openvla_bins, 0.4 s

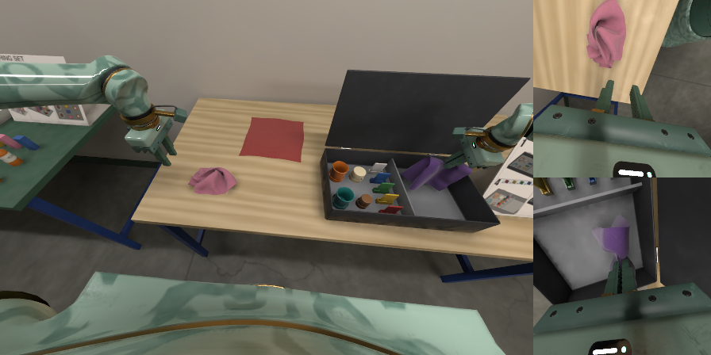R 612 -47 597, 4 39 92, 10 -92 39, 4. L -282 -60 512, 0 57 82, -11 82 -57, 30. Base. Head 5 55. Camera 606, 0 -57 -82

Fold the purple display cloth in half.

127 153 135 126 127 129 0 128 128 128 128 128 128 69 128 128 128 128 128
